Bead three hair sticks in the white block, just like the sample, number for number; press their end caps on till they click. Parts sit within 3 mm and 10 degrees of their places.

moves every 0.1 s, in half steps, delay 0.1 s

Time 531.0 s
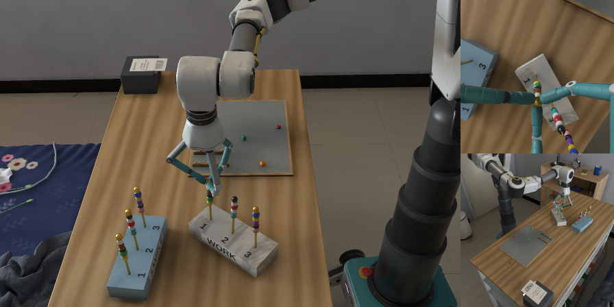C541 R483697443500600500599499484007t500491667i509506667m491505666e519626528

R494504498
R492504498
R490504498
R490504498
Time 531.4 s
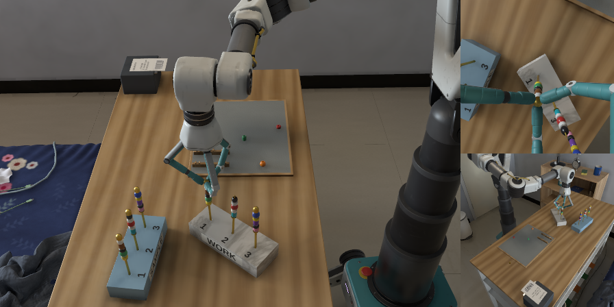C541 R482697443500600500599500484007t500491667i509506667m491505666e519626527

R498504500
R506504500
R514502502
R516502502
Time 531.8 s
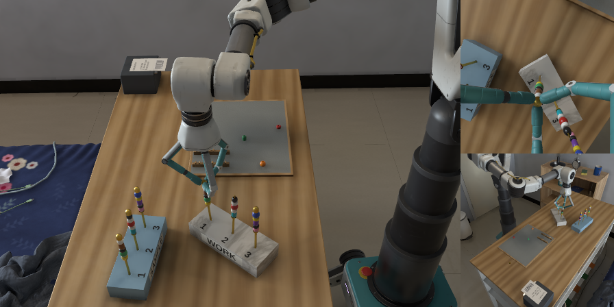C541 R481697443500600500599500484007t500490667i509506667m491505666e519626527

R514502502
hold
hold
hold
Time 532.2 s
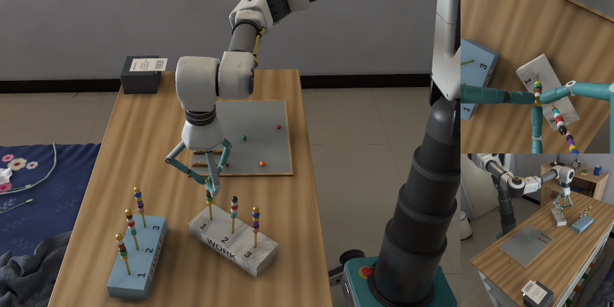C541 R483697443500600500599500484007t500490667i509506667m491505666e519626528

hold
R506502500
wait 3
R502498498
hold
Rm504499499
hold
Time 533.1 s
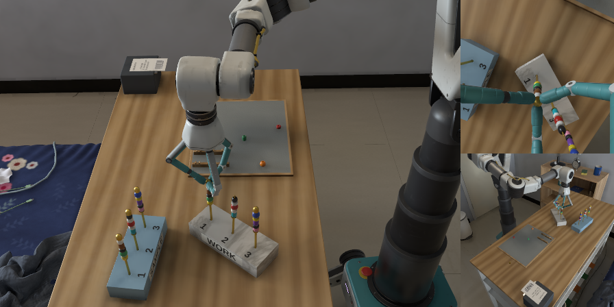C541 R483697443501600500599499484008t500490667i509506667m491505667e519626528

R502498498
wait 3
Ri496497497m504499499
Rt500501500i498498499m502500500
Rt500499500i500500501m500499500
Ri501501500m499500500
Rt500498500i501501500m498501500
Rt500498500i502502500m498502500
Rt500497500i503502500m497502500
Rt500494500i505503500m495503500
